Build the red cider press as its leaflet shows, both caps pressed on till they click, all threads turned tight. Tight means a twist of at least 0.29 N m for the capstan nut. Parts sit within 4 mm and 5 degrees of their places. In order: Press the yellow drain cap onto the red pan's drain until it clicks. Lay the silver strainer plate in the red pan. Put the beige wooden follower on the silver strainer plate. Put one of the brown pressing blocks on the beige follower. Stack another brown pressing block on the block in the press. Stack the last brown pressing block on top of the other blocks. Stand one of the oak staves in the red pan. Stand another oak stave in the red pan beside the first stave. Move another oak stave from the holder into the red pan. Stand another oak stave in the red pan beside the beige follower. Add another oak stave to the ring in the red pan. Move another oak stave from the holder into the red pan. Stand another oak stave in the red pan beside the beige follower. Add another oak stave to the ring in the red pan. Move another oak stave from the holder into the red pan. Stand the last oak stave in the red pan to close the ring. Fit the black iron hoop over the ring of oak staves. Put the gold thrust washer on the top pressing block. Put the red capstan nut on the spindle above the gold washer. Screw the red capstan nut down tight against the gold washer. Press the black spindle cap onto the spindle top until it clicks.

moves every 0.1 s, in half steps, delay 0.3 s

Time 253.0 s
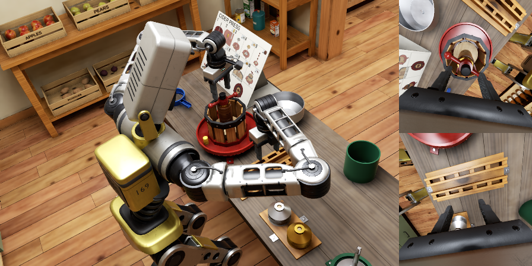C544 R511748469500600501588500548059e531697399 L476722529500600500433500425076e415681565

L453460522e448476502
L467474515e468488502
L484488509
hold
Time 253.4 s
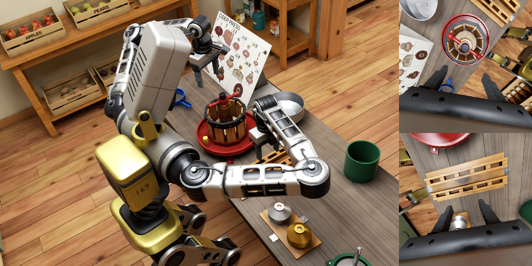C544 R511748469500600501588500548059e531697399 L465709534501600500434500425080e405674566

hold
hold
hold
hold
